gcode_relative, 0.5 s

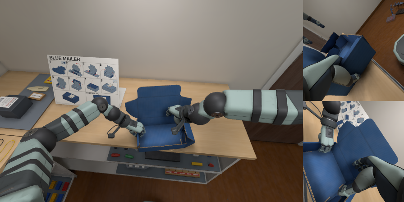R 484 -52 983, 1 1 -100, 86 51 1, 72, tips 13 -3 105, 18 82 106, 3 81 105, -11 81 102. L 471 116 839, -1 -4 -100, -4 100 -4, 3, tips 12 -32 103, 14 -49 104, 2 -47 103, -10 -47 101. Base. Head 6 49. Camera 133 8 1512, 66 7 -75, 11 -99 0

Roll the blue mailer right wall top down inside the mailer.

T1 G91 G1 X9.6 Y6.1 Z-32.8 A0.1 B-0.3 C-12.3 S71.6
T2 G91 G1 X0.0 Y0.4 Z-0.1 A0.0 B0.0 C0.0 S0.0
